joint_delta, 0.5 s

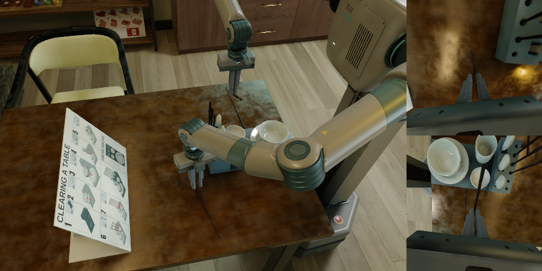R joints 92 40 -111 131 -102 73 8, 439 -163 177, -1 1 -100, 100 -9 -1, 4. L joints 76 21 -102 76 79 -75 -22, 663 137 50, -1 9 -100, -99 -16 0, 14. Torso joints 798. Base. Camera 809 712 1039, -18 -61 -77, -97 26 2

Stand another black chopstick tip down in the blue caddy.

R472602587432599300293496 L503500497501502501501500 T499 B500500500
